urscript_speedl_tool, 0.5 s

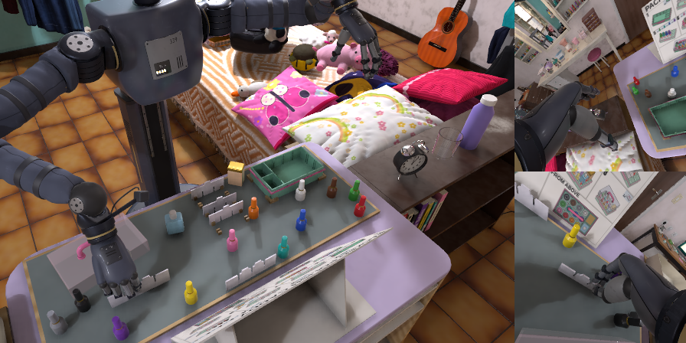R -260 779 451, 0 100 0, 53 0 -85, 1, tips 15 37 125, 24 53 126, 7 53 126, -10 40 66, -22 39 60. L 263 492 948, 0 100 0, -67 0 74, 96, tips 15 12 123, 21 -106 124, 4 -106 125, -13 -107 122, -28 -104 102. Base. Camera 831, 2 68 73, 100 -3 0

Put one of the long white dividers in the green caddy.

speedl(in_tool([0.006, -0.001, -0.048, 0.00, 0.00, 0.00]), a=5) # right
rq_move(254) # right
set_thumb([0.002, 0.016, -0.006]) # right
set_index([-0.002, -0.002, -0.003]) # right
set_middle([-0.002, -0.006, -0.005]) # right
set_ring([0.000, 0.000, -0.011]) # right
set_little([0.002, 0.001, -0.010]) # right
speedl(in_tool([0.000, 0.000, 0.000, 0.00, 0.00, 0.00]), a=5) # left
rq_move(0) # left
set_thumb([0.000, 0.000, 0.000]) # left
set_index([0.000, 0.000, 0.000]) # left
set_middle([0.000, 0.000, 0.000]) # left
set_ring([0.000, 0.000, 0.000]) # left
set_little([0.000, 0.000, 0.000]) # left
set_base([0.000, 0.000, 0.000])
